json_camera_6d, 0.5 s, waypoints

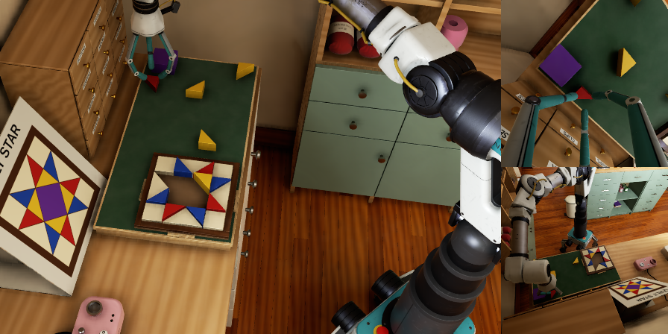R -254 -245 1539, -6 62 78, 17 78 -60, 33, tips 0 -23 199, 21 12 200, -20 12 199. Base. Camera 1165, 6 -61 -79
{"arm": {"position": [-0.254, -0.245, 1.539], "rotation": [0.984, -0.094, 0.150, 0.166, 0.779, -0.604], "gripper": 0.033, "thumb": [0.000, -0.023, 0.199], "index": [0.021, 0.012, 0.200], "middle": [-0.020, 0.012, 0.199]}, "base": [0.000, 0.000, 0.000]}

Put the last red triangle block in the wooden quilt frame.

{"arm": {"position": [-0.257, -0.250, 1.550], "rotation": [0.986, -0.084, 0.141, 0.153, 0.786, -0.599], "gripper": 0.033, "thumb": [0.000, -0.023, 0.199], "index": [0.020, 0.012, 0.199], "middle": [-0.020, 0.012, 0.199]}, "base": [0.000, 0.000, 0.000]}
